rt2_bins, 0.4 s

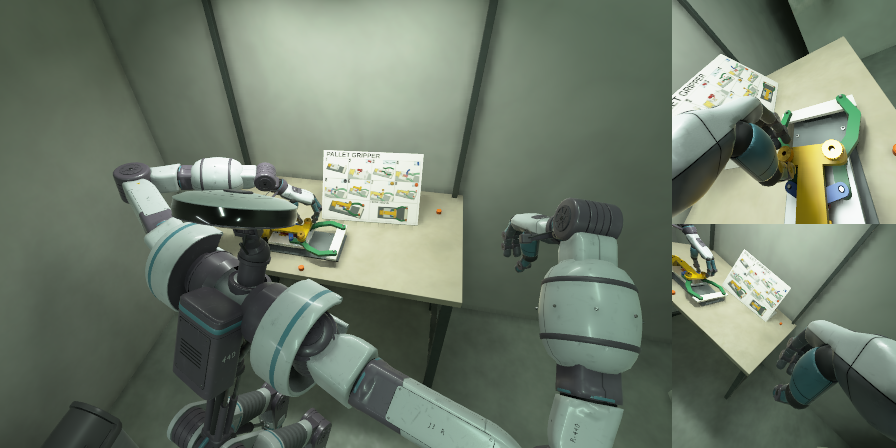R 526 -499 386, 0 1 -100, 81 59 0, 28, tips 22 33 153, 34 82 155, 9 82 154. L 598 268 103, 4 -4 -100, -70 71 -6, 34, tips 21 -31 153, 34 -85 154, 9 -85 155. Base. Camera -208 -526 1075, 58 46 -67, 58 -81 -6

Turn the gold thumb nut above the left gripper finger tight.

0 128 128 128 128 128 128 193 128 128 128 128 128 128 128 128 128 128 128 128 127 127 171 183 128 128 128 128 128 128 128 128 128 128 128 128
